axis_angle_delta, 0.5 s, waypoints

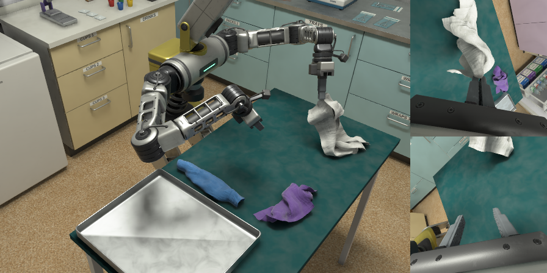R 368 -86 190, 6 65 -76, 88 -40 -27, 58. L 510 134 229, 29 -35 -89, 55 -70 45, 3. Base. Camera 881 -1111 1003, -45 64 -62, 81 58 1

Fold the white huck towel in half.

right position: 1.0 1.1 1.2; rotation: 0.76 -0.57 0.31 15.9; gripper: 6.1
left position: -2.3 1.1 5.8; rotation: 0.04 -0.74 -0.67 17.8; gripper: 0.3
base: 0.0 0.0 0.0
